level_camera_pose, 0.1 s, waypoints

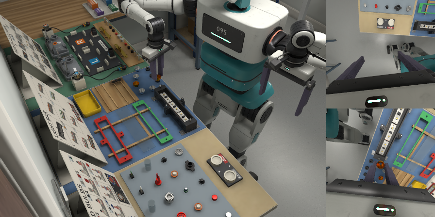R -47 951 1138, 0 100 1, -69 1 -72, 30. L 373 766 771, 0 100 0, -68 0 73, 128. Base. Camera 1908, -2 72 70, 100 2 0
R488738534500600501431501428030 L593691443500600500432500573128 B500500500

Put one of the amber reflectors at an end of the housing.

R495748528500600500416500446025 L593692443500600500432500573128
